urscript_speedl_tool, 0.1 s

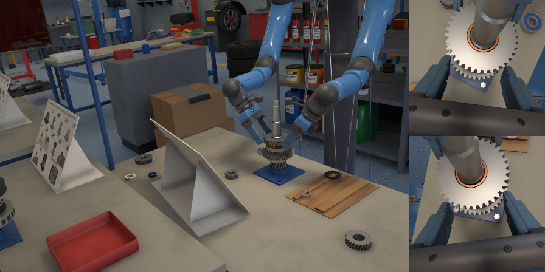R 170 549 1303, 47 81 -34, -58 0 -81, 75. L 252 548 1245, -48 81 33, 57 0 82, 75. Base. Camera 695, -4 37 93, 99 11 0

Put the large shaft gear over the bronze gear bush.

speedl(in_tool([-0.021, 0.007, -0.015, 0.00, 0.00, 0.00]), a=5) # right
rq_move(58) # right
speedl(in_tool([-0.026, -0.004, -0.019, 0.00, 0.00, 0.00]), a=5) # left
rq_move(59) # left
set_base([0.000, 0.000, 0.00])
